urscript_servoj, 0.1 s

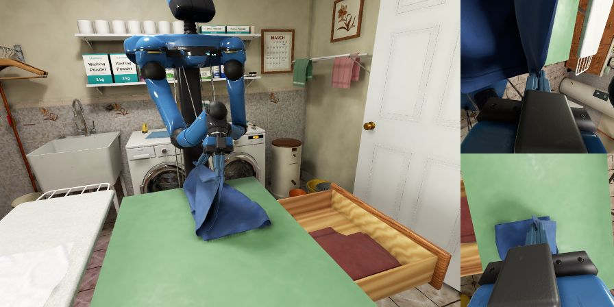R joints -18 30 95 -18 -99 14, 656 -100 383, 48 -17 -86, -9 -99 14, 3. L joints -39 -20 129 29 -75 29, 282 -78 278, 12 -69 -72, -24 -72 65, 6. Torso joints 720. Base. Camera 1342 -330 697, -88 35 -32, 38 92 -4
servoj([-0.3174, 0.5194, 1.6556, -0.3212, -1.7333, 0.2511]) # right
rq_move(246) # right
servoj([-0.6734, -0.3424, 2.2513, 0.5011, -1.3157, 0.5014]) # left
rq_move(239) # left
set_torso([0.720])
set_base([0.000, 0.000, 0.0000])

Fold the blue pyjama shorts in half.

servoj([-0.3447, 0.5645, 1.5732, -0.3712, -1.7495, 0.2756]) # right
rq_move(252) # right
servoj([-0.6579, -0.3491, 2.2565, 0.5137, -1.3366, 0.5112]) # left
rq_move(243) # left
set_base([0.000, 0.000, 0.0001])
